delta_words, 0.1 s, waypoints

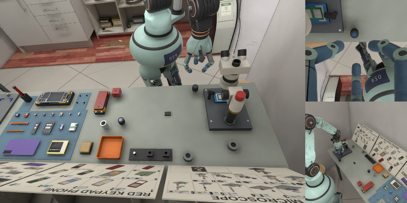R 123 504 556, 0 100 1, -83 0 56, 46, tips 0 -31 147, 27 16 147, -26 16 146. Base. Camera 1514, -10 79 61, 99 13 0

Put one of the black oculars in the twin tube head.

R right 4 down 75 away 16 tipaway 2 open 1t500500500i500500500m500500500 B499500500
